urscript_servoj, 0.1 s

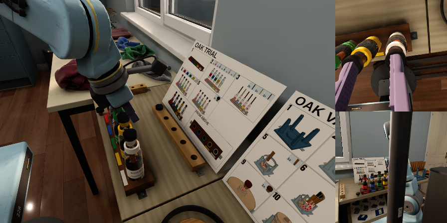R joints -31 19 -61 108 20 57 116, 523 -126 231, 34 1 -94, 3 -100 1, 41. Torso joints 405. Base. Camera 459 -444 477, 33 73 -60, 91 -41 1
servoj([-0.5432, 0.3364, -1.0714, 1.8901, 0.3490, 0.9954, 2.0300])
rq_move(110)
set_torso([0.405])
set_base([0.000, 0.000, 0.0000])

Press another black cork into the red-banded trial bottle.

servoj([-0.5718, 0.3928, -1.0272, 1.8685, 0.4017, 0.9718, 2.0542])
set_base([0.000, 0.000, 0.0001])
